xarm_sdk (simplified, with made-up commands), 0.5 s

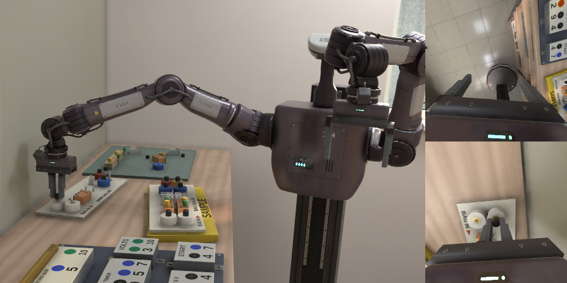R 421 -731 61, 0 0 -100, 22 -97 0, 16. L 493 137 318, 0 0 -100, 0 -100 0, 110. Base. Camera 1528 207 560, -91 -36 -22, -37 93 5
right.set_servo_cartesian([420.9, -730.8, 60.5, -179.7, -0.1, 12.9])
right.set_gripper_position(122)
left.set_servo_cartesian([493.3, 136.8, 318.2, -179.9, 0.1, 0.0])
left.set_gripper_position(850)
base.move(0.0, 0.0, 0.0)

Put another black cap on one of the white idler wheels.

right.set_servo_cartesian([420.6, -730.8, 53.7, -179.7, -0.1, 12.9])
right.set_gripper_position(199)
left.set_servo_cartesian([493.5, 136.8, 318.1, -179.9, 0.0, 0.0])
base.move(-0.2, -0.1, 0.0)
